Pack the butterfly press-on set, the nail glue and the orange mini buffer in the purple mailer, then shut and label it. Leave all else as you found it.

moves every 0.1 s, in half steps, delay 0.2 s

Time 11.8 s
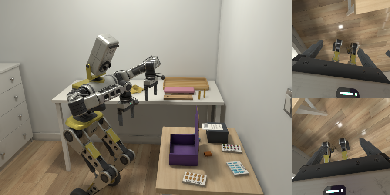C521 R468667596500600500450500413110e412623551 L505653657500600500451500413110e512610728

hold
R500496500 L500496500
R500488500e500488500 L500488500e500488500
R500476500e500474500 L500476500e500474500
R500464500e500462500 L500464500e500462500
R500456500e500458500 L500456500e500458500
R500446500e500454502 L500446500e500454498
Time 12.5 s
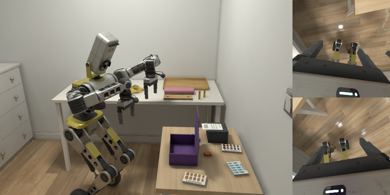C521 R468662596500600500451500413110e412618551 L505648657500600500451500413110e512605728

R500448500e500454502 L500448500e500454498
R500454500e500456500 L500454500e500456500
R500460500e500458500 L500460500e500458500
R500460500e500458500 L500460500e500458500
R500458500e500458500 L500458500e500458500
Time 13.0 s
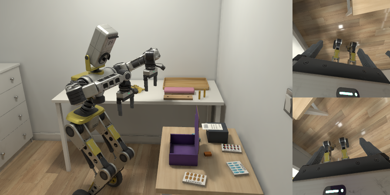C521 R468649596500600500451500413110e412606551 L505635657500600500451500413110e512593727

R500456500e500458500 L500456500e500458500
R500460500e500460500 L500460500e500460500
R500462500e500460500 L500462500e500460500
R500462500e500460500 L500462500e500460500
R500462500e500460500 L500462500e500460500
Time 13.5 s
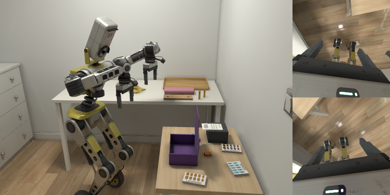C521 R468638596500600500451500413110e412595551 L505624657500600500451500413110e512582727

R500462500e500460500 L500460500e500460500
R500460500e500460500 L500458500e500460500
R500460500e500460500 L500460500e500460500
R500462500e500462500 L500464500e500460500
R500470500e500464498 L500472500e502464502
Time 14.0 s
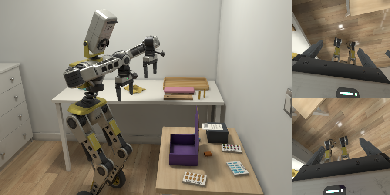C521 R468627596500600500451500413110e412584551 L505613657500600500451500413110e512571727

R500482500e500474498 L500480500e502474502
R500492500
R500498500
hold
hold
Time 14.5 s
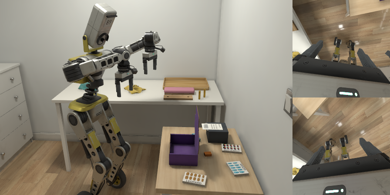C521 R468623596500600500450500413110e412579551 L505609657500600500451500413110e512566728

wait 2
B501500496
B503500489
B506500481
B508500474
R500500498 B511500467
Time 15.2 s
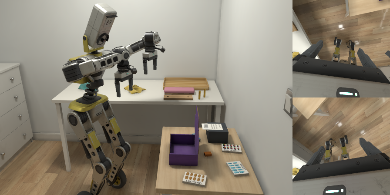C521 R467623594500600500449500414110e410578551 L505609654500600500449500414110e515566724

B513499461
L500500498 B514499454
B516499448
R498500500 B518499442
B520499437
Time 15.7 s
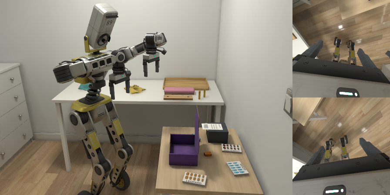C521 R460623582500600500437500422110e396578547 L506609637500600500437500422110e527566702

B521499432
L500500498 B522499428
B523498424
B525498421
B526498419
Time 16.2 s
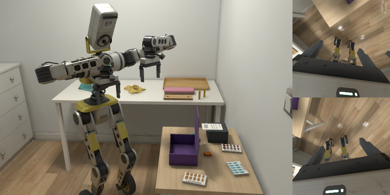C521 R445623565500600500420500440110e373579547 L503609606500600500420500440110e539566664

B526498417
B526498415
R498500500 B526498414
B526498414
B526498415
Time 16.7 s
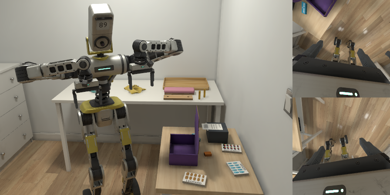C521 R420623550500600500405500468110e346579555 L488609571500600500405500467110e540566614

B526498417
B526498419
B525498421
B523498424
B522499428
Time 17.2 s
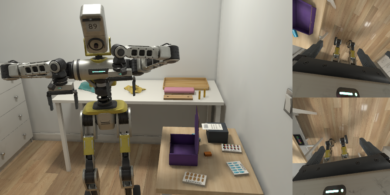C521 R392623543500600500400500498110e323579570 L463609542500600500400500498110e526566568

B521499433
B520499438
B518499443
B516499448
B514499454
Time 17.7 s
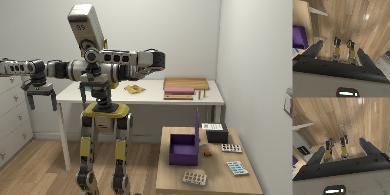C521 R368623544500600500403500524110e309579587 L437609525500600500403500523110e505566535

L502500502 B512500461
B510500468
R502498500 B508500475
B505500482
R502500498 B503500489
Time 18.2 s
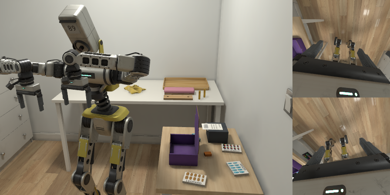C521 R354623547500600500407500538110e303579597 L420609518500600500407500538110e490566519

B501500497
L502500500 B501500503
B502500509
B504500514
B505500520
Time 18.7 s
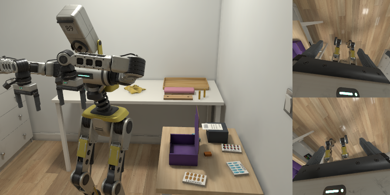C521 R353623547500600500408500540110e302578597 L417609518500600500408500540110e489566518

B506500525
B508500531
L502500500 B509500536
B510500540
R502500500 B511501545
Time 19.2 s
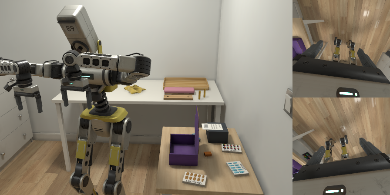C521 R358623538500600500405500531110e304578581 L425609514500600500405500531110e497566522

B512501550
B513501555
B514501559
B515501563
B516501566
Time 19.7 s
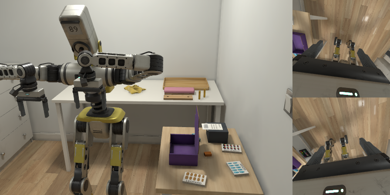C521 R372623521500600500401500513110e311578553 L443609510500600500401500513110e513566531

B517501570
B518501573
R502500500 B519501576
B519501579
B520501581
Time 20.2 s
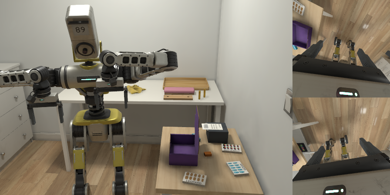C521 R396623502500600500401500488110e330578516 L467609510500600500401500487110e530566548

L502500502 B520502583
B521502585
B521502586
B521501587
B521501587
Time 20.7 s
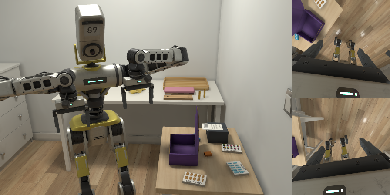C521 R431623489500600500409500458110e363578481 L496609517500600500409500458110e544566574

B521502588
B521502587
B521502587
B521502586
B521502585
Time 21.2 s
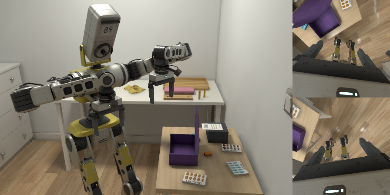C521 R469623486500600500428500431110e407578458 L521609535500600500428500431110e549566603

B520501584
B520501582
B519501579
B519501577
B518501574
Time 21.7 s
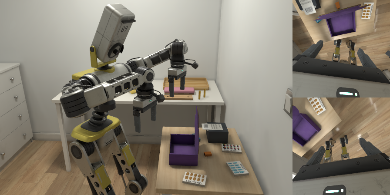C521 R505623496500600500453500412110e455578450 L540609558500600500453500412110e544566631

B517501571
B517501568
B516501564
L500500498 B515501560
B513501556
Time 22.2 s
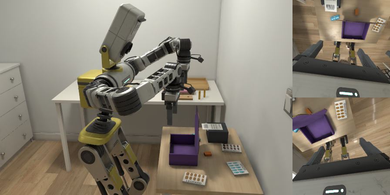C521 R532623513500600500478500403110e495578455 L549609582500600500478500403110e534566653

B512501552
R500500498 B511501547
B511500542
B509500537
B508500532
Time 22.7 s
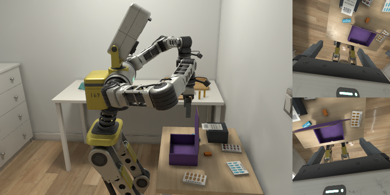C521 R548623529500600500497500400110e522578464 L552609600500600500497500400110e524566667

B507500527
B505500522
L502500498 B504500516
R498498498 B503500511
hold
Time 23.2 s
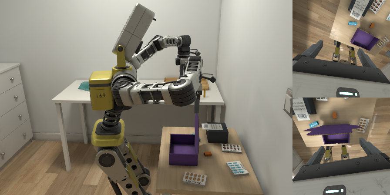C521 R556623539500600500508500400110e535579471 L552609610500600500508500400110e518566673

hold
hold
hold
Re492474499
Re486454501
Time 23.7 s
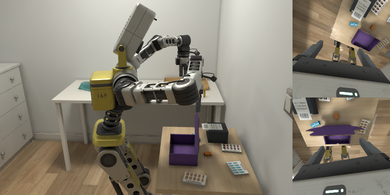C521 R556623540500600500509500400110e536578471 L552609611500600500509500400110e517566673

Re482448501
Re481446506
Re481448508
Re481450510
Re480450512
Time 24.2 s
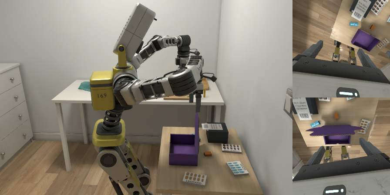C521 R556623540500600500509500400110e531565472 L552609611500600500509500400110e517566673

Re480454514
hold
hold
hold
R508500509501514504500
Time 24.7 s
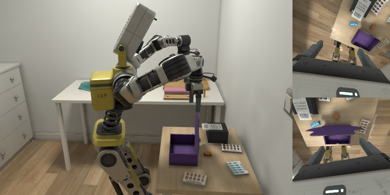C521 R556623540500600500509500400110e528557474 L552609611500600500509500400110e517566673

R516502521500528510493
R525502534501544514500e527492546
R530504543499554516489e528492554
R533502547499560518500e530500555
R533504549502562520495e530506553
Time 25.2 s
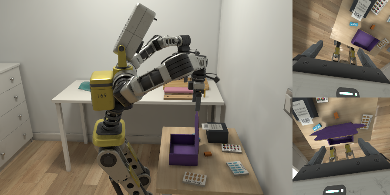C521 R560623545492600501484500401097e533556483 L552609611500600500509500400110e517566673

R537506548501564518500
R539510546501564516493
R544516539500564512500
R552526529499564506500
R561544511496562499500e513512524
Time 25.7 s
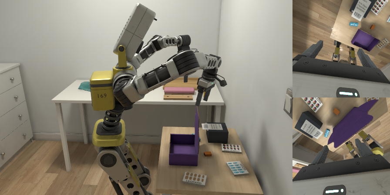C521 R570625558478597510433493426086e540559496 L552609611500600500509500400110e517566673

R568560492494560489500e511514514
R571578467489550476500e512530490
R568588449484542468500e512540475
R560584450487548472500e512544477
R552574464492556477500e512540490
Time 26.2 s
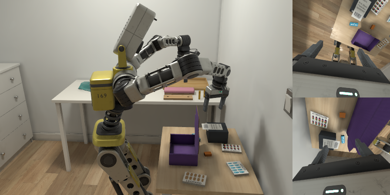C521 R587640556495599513404498471086e544566497 L552609611500600500509500400110e517566673

R545562482495562483500e515540503
R537552493500564488500e516542507
R531544500502566491500e513536514
R527538505505566493500e511522524
R524534510507566495500e512520530
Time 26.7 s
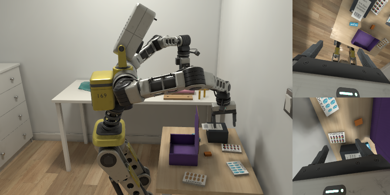C521 R600658549515599504404513524086e548577498 L552609611500600500509500400110e517566673

R521532512509566496500e510528523
R519532513509566496500e510534521
R519528515509566496500
R519526517509564496500
R519530517510564498500
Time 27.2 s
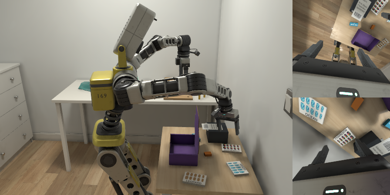C521 R606667552519598500436513575086e550584505 L552609611500600500509500400110e517566673

R519532515512566498500
R517534515512566498500
R517538517509564496500
R517544515509560496500e501550536 Le500500500
R512550510508546499500
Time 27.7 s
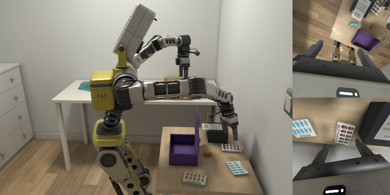C521 R611675556520598497490505599086e552592515 L552609611500600500509500400110e517566673

R507548505506528499500
R503530506502512500500
R502510502
hold
hold
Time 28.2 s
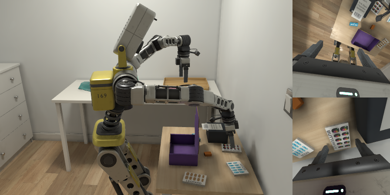C521 R613686559520598496520500598086e551601520 L552609611500600500509500400110e517566673

R500516498500500500497
R500532498500502500496
R500540498500502500497
R502536498
R500522500500500498497
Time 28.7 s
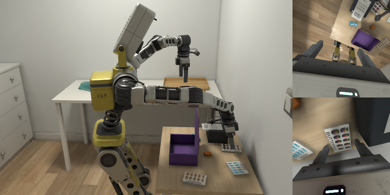C521 R613690558520598495521500598079e551605521 L552609611500600500509500400110e517566673

R500508500
R502500500500500500497
hold
R500500500500500500497
hold
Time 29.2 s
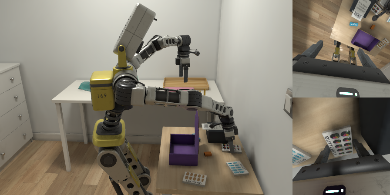C521 R613694558520598495521500598073e550607523 L552609611500600500509500400110e517566673

R500498500500500500497
hold
R500496500 L500504500500498500494
R500476498 L497524494496488501500
R497454496500498500500 L494552489491474504489
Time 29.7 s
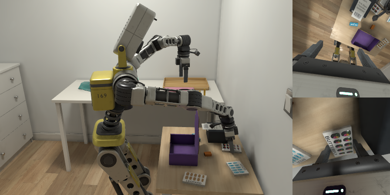C521 R613694558520598495521500598070e550607522 L552609611500600500509500400104e517566673

R489438484498488500500 L491584483485458505500
R477430466496478503500 L490606477481446506488
R463426442494464503500 L487620474479440506500e496550523
R450428428492454503500 L487622474479438506488
R444428419493448505500 L487622474477436506500
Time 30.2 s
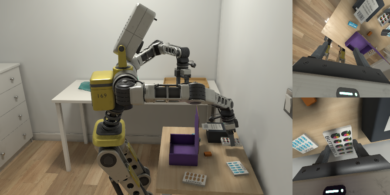C521 R609678551520598496505503600070e552591508 L549632606499599486548488413081e517576678

R442428417493446505500 L489624474477436506487
R442426415491446506500 L489622476477436506500
R442428415491446506500e445468400 L491620475479436506484
R442426415491446506500e435480400 L500612476477436508500
R440428415491446508500 L514600475476438511500
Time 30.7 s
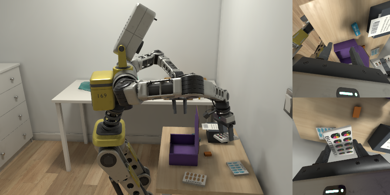C521 R593658529518598498458509590070e540576479 L546665599507594467588479458040e516594682

R427432424491452508500 L540572476472442515500e504552489
R413440435493458507500 L567542478471446520500
R397456450494470509500 L588510480471454522500
R384472466496484511500 L594494483473466521500
R375484486496496513500 L574508491480478514500
